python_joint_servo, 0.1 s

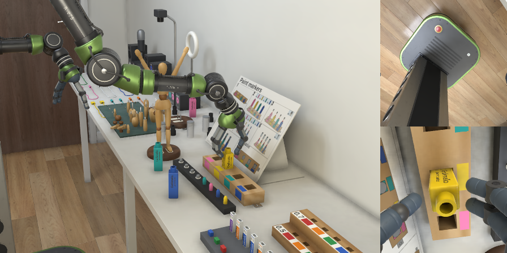R joints 19 20 64 10 -49 163, 613 -392 97, -6 1 -100, -99 11 6, 45, tips 0 -31 145, 12 31 146, -12 30 147. L joints -2 -43 132 34 -67 119, 236 159 169, 0 0 -100, 57 -82 0, 126, tips 0 75 145, 12 -74 147, -12 -74 147. Torso joints 754. Base. Camera -174 -1576 697, 45 83 -34, 88 -47 1
right.servo_j([0.333, 0.357, 1.110, 0.175, -0.850, 2.847])
right.gripper.move(0.045)
right.move_thumb(0.000, -0.031, 0.145)
right.move_index(0.012, 0.031, 0.146)
right.move_middle(-0.012, 0.030, 0.147)
left.servo_j([-0.032, -0.747, 2.304, 0.593, -1.166, 2.082])
left.gripper.move(0.126)
left.move_thumb(0.000, 0.075, 0.145)
left.move_index(0.012, -0.074, 0.147)
left.move_middle(-0.012, -0.074, 0.147)
torso.move(0.754)
base.move(0.000, 0.000, 0.000)

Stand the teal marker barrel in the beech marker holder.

right.servo_j([0.330, 0.284, 1.343, 0.233, -1.032, 2.743])
right.move_thumb(0.000, -0.032, 0.145)
right.move_middle(-0.012, 0.031, 0.147)
left.servo_j([-0.031, -0.748, 2.304, 0.593, -1.166, 2.081])
